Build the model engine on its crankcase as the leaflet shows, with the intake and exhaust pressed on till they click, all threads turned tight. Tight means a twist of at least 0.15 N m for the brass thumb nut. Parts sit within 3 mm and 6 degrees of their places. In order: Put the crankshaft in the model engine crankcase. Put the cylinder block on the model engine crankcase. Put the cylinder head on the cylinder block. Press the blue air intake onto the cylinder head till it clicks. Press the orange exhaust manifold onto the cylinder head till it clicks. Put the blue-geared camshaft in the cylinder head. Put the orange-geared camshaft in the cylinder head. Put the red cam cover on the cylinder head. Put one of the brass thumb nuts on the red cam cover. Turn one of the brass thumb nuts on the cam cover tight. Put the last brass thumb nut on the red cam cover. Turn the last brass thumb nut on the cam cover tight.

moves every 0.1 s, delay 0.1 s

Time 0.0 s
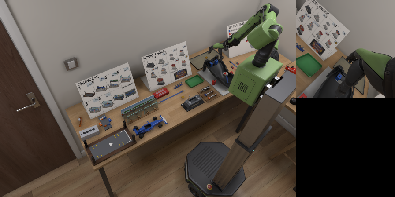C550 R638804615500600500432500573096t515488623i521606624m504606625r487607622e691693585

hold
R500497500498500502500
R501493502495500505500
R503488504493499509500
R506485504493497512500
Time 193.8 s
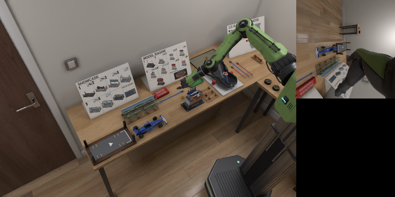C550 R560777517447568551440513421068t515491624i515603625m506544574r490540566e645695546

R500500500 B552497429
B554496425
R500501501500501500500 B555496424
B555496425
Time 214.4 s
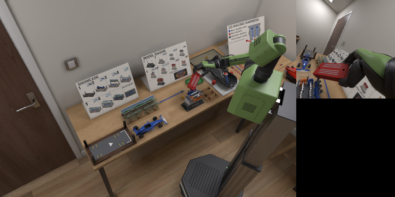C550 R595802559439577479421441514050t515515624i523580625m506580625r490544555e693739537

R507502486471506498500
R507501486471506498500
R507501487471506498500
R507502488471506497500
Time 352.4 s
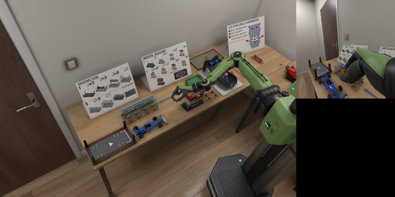C550 R548801501443570457420463547010t515529625i515563626m507545564r490542557e654756550

R501477500e500479500
R501478500e500478500
R501477501e500478500
R501477500e500477500
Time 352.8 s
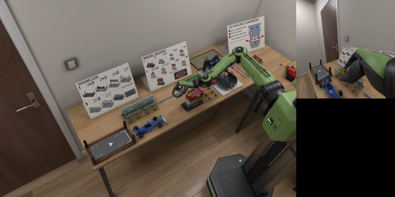C550 R548791501443570457420463547010t515529625i515563626m507545564r490542557e654747550

R501477500e500477500
R501477500e500477500
R501476500e500477500
R501477500e500478500
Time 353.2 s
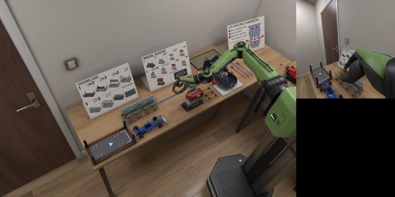C550 R548781501443570457420463547010t515529625i515563626m507545564r490542557e654736550

R501477500e500478500
R501476501e499476500
R501476501e500477500
R501477500e500477500
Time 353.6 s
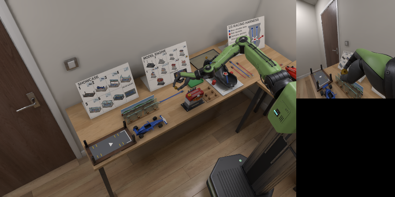C550 R548771501443570457420463547010t515529625i515563626m507545564r490542557e654726550

R501477500e500477500
R501477500e500478500
R501477500e500478500
R501477500e500478500
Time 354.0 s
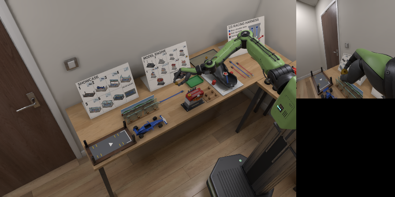C550 R548761501443570457420463547010t515529625i515563626m507545564r490542557e654716550

R501476500e500477500
R501477500e500478500
R501480501e501482500
R501484501e503488501
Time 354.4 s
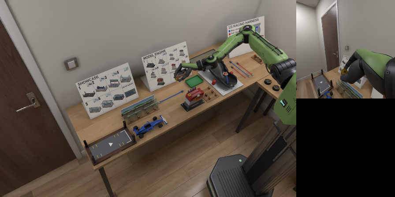C550 R548751501443570457420463547010t515529625i515563626m507545564r490542557e654706550

R501488500e502491500
R500492500e500493500
Re500496500
hold
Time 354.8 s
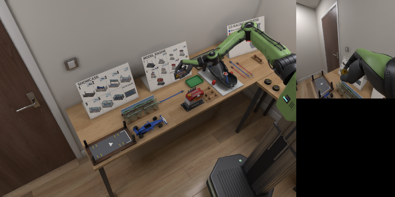C550 R549746501443570457420463547010t515529625i515563626m507545564r490542557e655702550

hold
hold
R506521508501502496500
R512542518502504491500
R517552523503504489500
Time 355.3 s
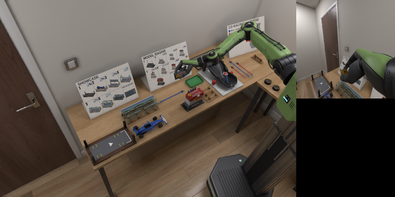C550 R550750502444572458419465547010t515529625i515563626m507545564r490542557e655703550

R521552524504504488500t500509498i501490497
R524552525504504488500t500510497i502488496
R527549525504504489500t500512497i502487496m500500499r500501499
R530548525504504488500t501514496i502486496
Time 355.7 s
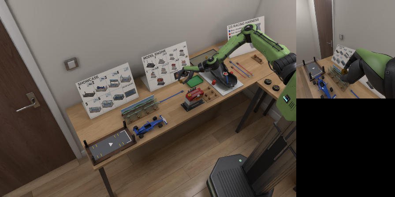C550 R558773513455582465417476551010t515529625i515563626m507545564r490542557e658708550

R533546525504504488500t501516496i502486496
R535545525504504488500t502516495i503485495
R537542526505504488500
R540540527505504488500
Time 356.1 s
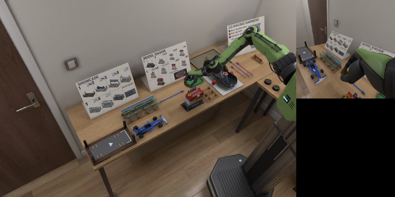C550 R573794524468590472417488555009t515529625i515562626m507545563r490543556e663712551

R542537526505504489500t501515496r500500499
R541532524505503490500
R538527522504503490500
R531520516503502492500
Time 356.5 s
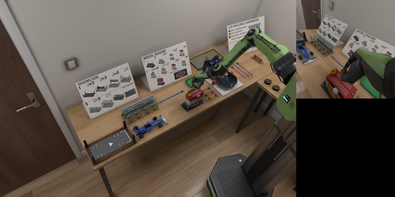C550 R591811536482596480419497559009t515529624i516562626m507545563r490543556e669714551

R521513511502502495500
R511505506502501497500t501514496i501487496
R504501502t501509498i500492498
Rt501508498i500493498r500500501
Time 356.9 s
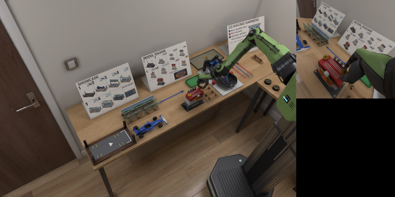C550 R601817542489598484421501561010t515529625i516562626m507545563r490543555e671714551

Rm500500501r500499502
hold
Rm500500502
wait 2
R503502503497500500500
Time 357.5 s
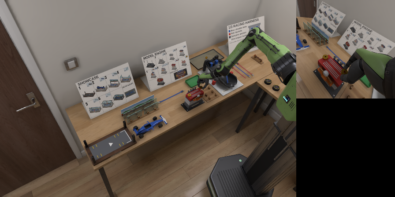C550 R601817542490598485421501561010t516529624i515563626m507545565r490542557e670714551

R505505506495501499500
R504507505495500500500
R501508502497499502500
R500506500499499503500
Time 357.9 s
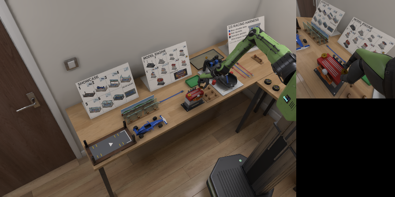C550 R603819543490597479421505561010t516529624i515563626m507545565r490542557e671714551

R500505499
R501504499500500502500
R500504499
R500503500500500501500
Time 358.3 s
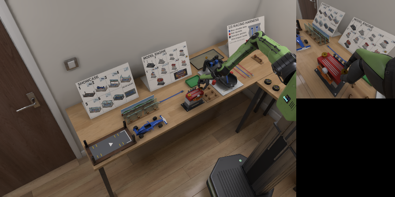C550 R603822543487597478420503560010t516529624i515563626m507545565r490542557e677720550

R499502500500500501500
R500501500
R501501500
R500502500500500501500
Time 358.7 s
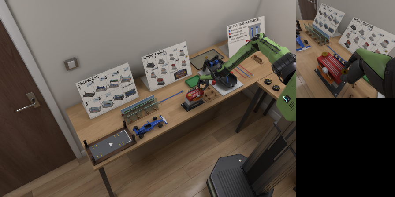C550 R603823543486596478420502560010t516529624i515563626m507545565r490542557e679723549

R500502500
R500502499
R500502499
hold
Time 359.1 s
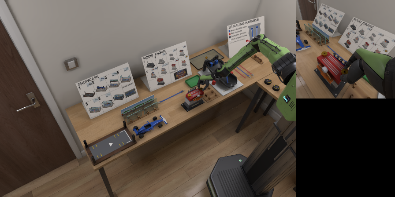C550 R603824544485596478420502560010t516529624i515563626m507545565r490542557e680724549

Rt500509498i502490498
Rt500510498i502489497m500500499
R500500500500500500500t500512497i502487496r500501499
R500500499500501500500t501516496i502484495m500500498
R501500499501507500500t501521493i503480493
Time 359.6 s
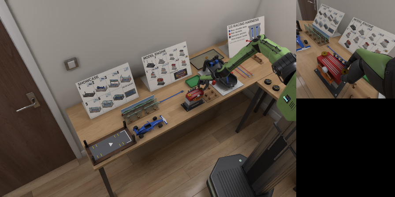C550 R603824544485596478420501560010t515529625i516562626m507545564r490543557e680725549

R502500499501516501500t502522493
R503500499498531504500i504480492
R504500498496544507500r500500499
R503501498497550508500
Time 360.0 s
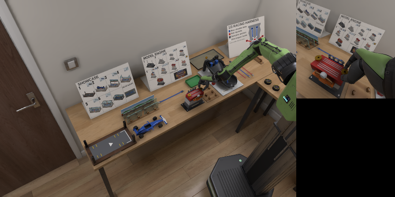C550 R603824544475595483445500584009t514530624i516562626m507545563r490543556e683729547

R502500497498551506500
R501500496500552503500
R499500496500552500500
R498499496500552500500
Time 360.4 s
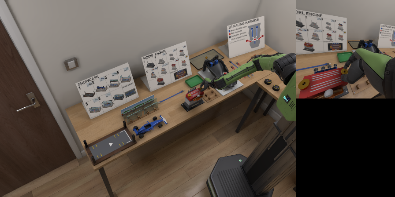C550 R603824543463593507519500598008t514530624i518562626m507545563r490543555e685751534

R498499497501549501500t504520493
R499500497501537501500
R500500498501522500500t504515496i501483495
R500499499501510500500t501504499i500494498
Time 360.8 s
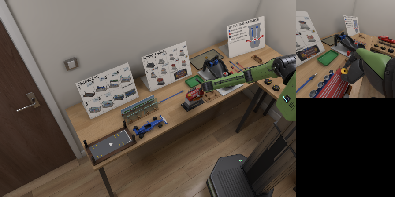C550 R603824543473592528573500568008t515531624i518564626m507545563r490543555e670765519

Rt498499500i500500499
Rt498498500i500501500
Rt499497500i501502500
Rt499496500i500503500
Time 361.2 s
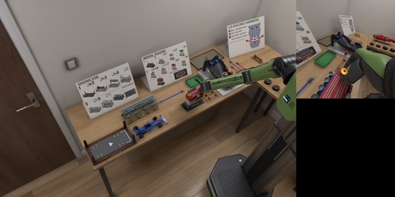C550 R603824542475592530577500564011t514529624i517566626m507545563r490543555e667766517

Rt500496500i499504499m500499505r500498504
Rt501497500i498503499m500498507r500499505
R500500501500499500500i498501500m499499508r500499505
R500500501499493500500m499500506r500499506
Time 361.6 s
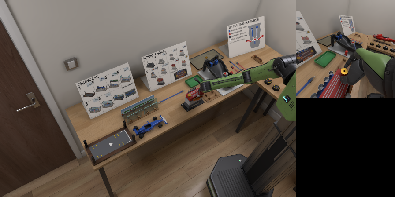C550 R603824542475592530576500565017t514525624i516570625m507543568r490542559e667766517

R501500501499484499500m500501504r500499505
R502499503499469499500m500500502r500499504
R502500504499456499500m500500502
R502500504500450500500m500500501
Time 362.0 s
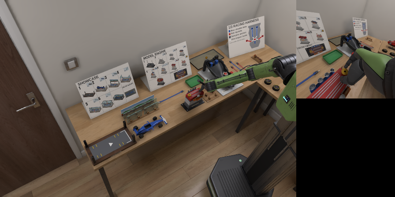C550 R603824543468593519550500587017t515525624i516570626m506543573r490540565e674763522

R501500503500449500500
R499500502500448498500
R498500501500448496500
R497500501502448493500
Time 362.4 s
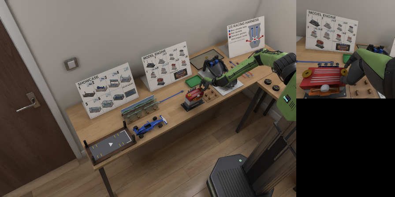C550 R603824544466594492475499597017t515525624i516570626m506543574r490540566e686744539

R497500501504451492500t500504500i499495500
R498499501504464495500t500505500i499494500
R499499501502479497500i500495500
R500499500500497500500t500505499i501494498
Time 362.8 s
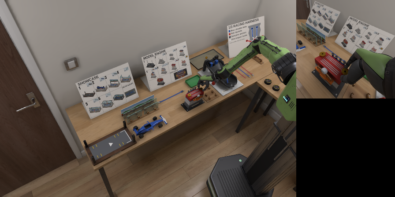C550 R603824543484597481424500564011t515528624i515565626m506543574r490540566e681727548

R501500500498513502500t501510498i502489497m500500497r500500498
R501500499496531505500t501511497i502488496r500500497
R503500499496545507500t502512497m500500497
R503500498497550507500t502511497i501490497m500500497r500500497
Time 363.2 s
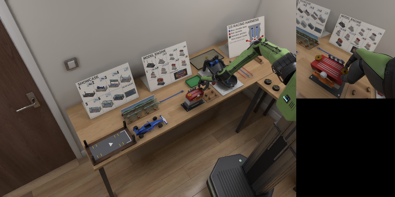C550 R603824544475595483445500584009t514529624i516563625m507543572r490540563e683729547

R502500497499552506500t502509498i501492498m500500497r500500497
R500499496500552503500m500500497
R499499496500551500500t501508498i501493498m500500497r500501497
R499499497500551500500t501506498m500500497
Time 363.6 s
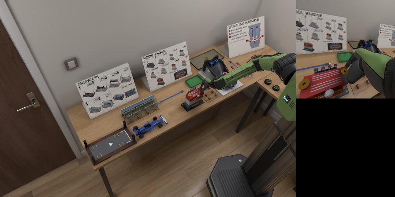C550 R603824543463593507519500598009t515530624i516564625m507543568r490540560e685752533

R499499497501549500500t501505499i500494499m500500497r500501498
R499499497501537500500t502504499i500495499m500501498r500501499
R499499498502522501500t502505499i501493498
R501499500501510501500t501502499i501493498m500501500
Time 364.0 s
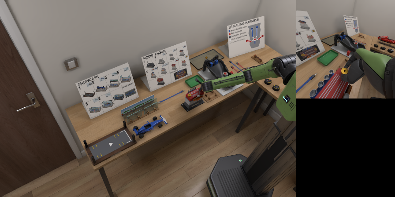C550 R603824542474592528573500568009t516531624i515566626m507544565r490542558e669766518

Rt500501500i500494499m500500502r500500501
Ri500495499
Rt501506499i501491498
R500499500500498500500t501505499i501494498m500500499
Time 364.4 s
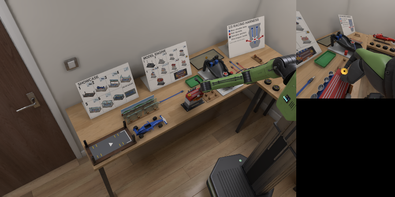C550 R603824543475592530577500564010t516530624i515565626m507544566r490542558e667766517

R500499501499492499500t500501500i500498500m500500499
R501500502499484499500t500498500i500501500
R502499503499469499500t500497500i500502500
R502499504499455499500t500496500i500503500
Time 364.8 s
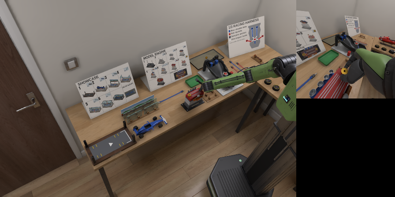C550 R603824543471592524565500576011t516529624i515566626m507544565r490542559e670765519

R501500505500449500500t500496500i500503500
R501501504500448500500i500503500m500500502r500499502
R500500503500448498500i500501499m500499506r500499504
R498500502501448495500t499499500m500500506r500499505
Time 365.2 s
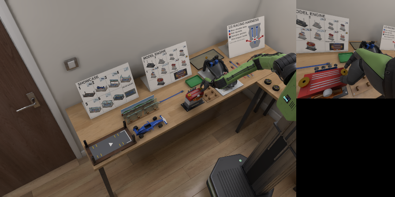C550 R603824544463593499495500600017t516525624i515570626m507544566r490541560e685750535

R496500501502448493500m499500506r500499505
R497500501504451493500t500504500i500496500m499500504r500499504
R498499501504463494500t500505500
R499499501502479497500
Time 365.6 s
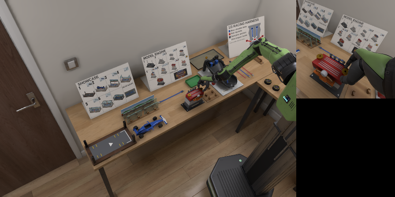C550 R603824543481596481429500571014t515526624i515568625m506543573r490540566e683729547

R500499501500497500500i500497499
R501500500498513502500t500512497i501488497m500500498r500501498
R502500499496531504500t502521493i503480493m500500497r500500497
R503500499496544507500t502524491i503478492m500500497r500500497
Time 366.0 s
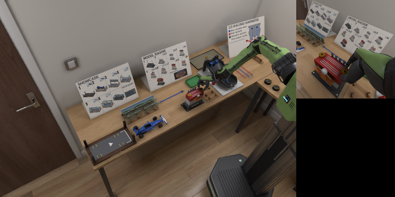C550 R603824543480596481432500573008t515530624i516564625m506543573r490540565e682727548

R503500499497550507500t503522492m500500497r500500497
R502500498499551506500t503520493i503481493m500500497r500500497
R501500497500552503500t503518494i503483494m500500497r500500497
R500499497500552500500t503517495i503485495m500500497r500500497
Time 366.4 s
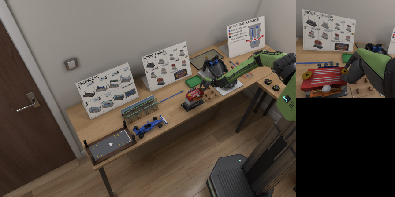C550 R603824543462593500500500600008t515531624i515563624m506543569r490540561e686746538

R499499497500551499500t502515496i502486496m500500497r500501497
R499499497501548500500t502513496i502488496m500500497r500501497
R499499497501536501500t502512497i501488497m500500497
R500499499501521501500t502508498i501491498
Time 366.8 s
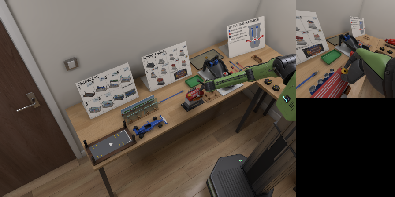C550 R603824543471592525567501574007t515532624i516565625m506543565r490541557e673764521

R502499500500503500500t500502499i500496499m500500501r500500501
R502499502499487499500t500499500i500499500
R503499504499469498500t499497500i500501500
R503500504499455499500t499497500i500502500m500500501
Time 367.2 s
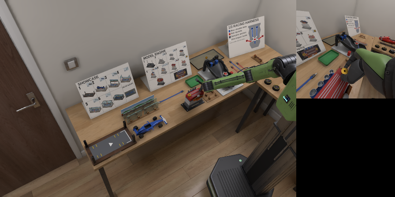C550 R603824543471592524564500576010t515530624i516566626m506543565r490541558e670765519

R502500504500449500500t499497500i500502500
R501500505500448500500i500501500
R499500504500447498500t500497500m500500502r500499502
R498500502501447495500
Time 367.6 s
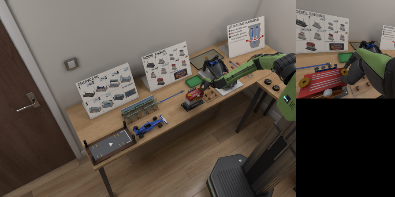C550 R603824544463593499495500600014t515526624i516568626m506543566r490541558e685750535

R497500501502448493500m500500502
R498499500504451492500t500504500i499496500m500500507r500500507
R499499500504463494500t501505500i500495499r500500506
R499499501502478497500t502516496i502484495m500501502r500500502
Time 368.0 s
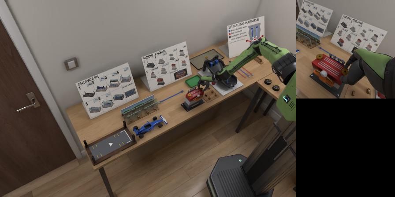C550 R603824543481596481430500571013t515527624i515566626m506543571r490540563e683729547

R500499500500496500500t500501500i500497499m500501502r500500501
R501500499499513502500t500508498i501490498m500500499r500500499
R502500499497531504500t501517495i503483495m500500497r500500497
R503500499495544507500t503522493i504478492m500500497r500500497
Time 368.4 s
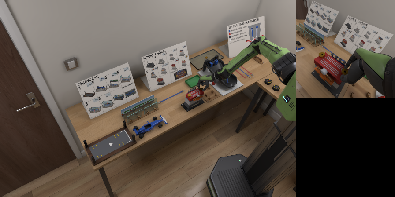C550 R603824543480596481432500573009t514529624i516563625m506543573r490540565e682727548

R503500498497550508500t503519494i503481493m500500497r500500497
R502500497499551506500t503516495i501483494m500500497r500500497
R500500496500551503500t503513497i500487496m500500497
R500499496500551500500t503511497i500489497m500500497r500501497
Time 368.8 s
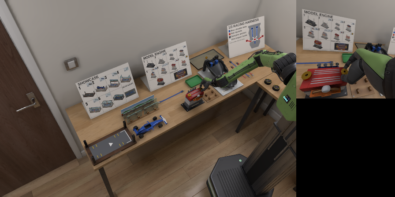C550 R603824543462593500500500600008t514530624i516562625m506544568r490540560e686746538

R499499496500552499500t503508498i501491498m500500497r500501497
R498500497501549500500t502506499i500493498m500500497
R499499497501536501500t501504499i500494498m500501498r500501499
R500499498502522501500t501502500i500495499m500501500r500501501
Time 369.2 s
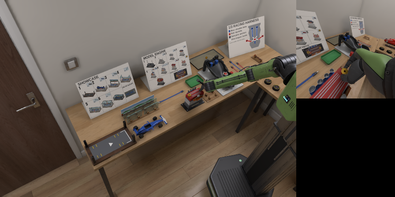C550 R603824543471592525567500574009t515531624i515565626m507544565r490541557e673764521

R501500500501510500500t501500500i501495499m500500502r500500502
R501499500500503500500m500500504r500499503
R500499500i500496499r500499503
Rt500501500i500497499m500500503r500500503
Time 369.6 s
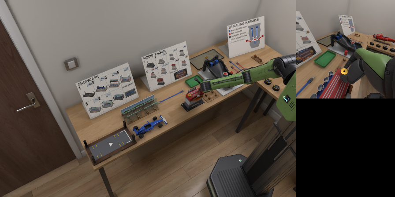C550 R603824543475592530577500564010t516529624i516565626m507544567r490541559e667766517

R500500500500499500500i500498500r500500502
R500500500499493499500t500501500i500499500m500500499r500500499
R501500501499484499500t500499500i500501500
R502499503499469499500t500497500i500501500
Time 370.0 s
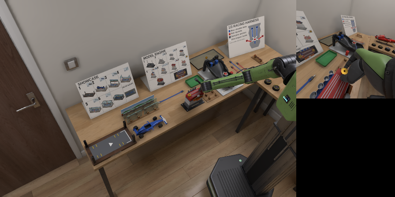C550 R603824543473592527572500570011t516529624i515566626m507544568r490541561e668766518

R502500504499455499500t500496500i500503500
R501500504500450500500t500496500i500503500
R501500504500448500500i500503500m500500502r500500502
R499500503500448498500i500501499r500499504
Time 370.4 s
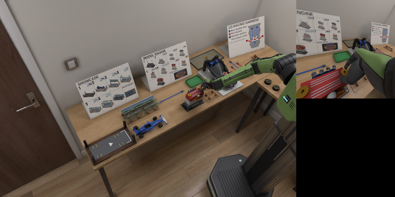C550 R603824544463593506514500599016t516525624i515569626m507544567r490541560e682756530

R498500501500448496500r500499505
R497500501502448493500t499500500m500500502
R497500501504451492500t499505500i499496500m500500505r500500502
R498499501504464495500r500500501
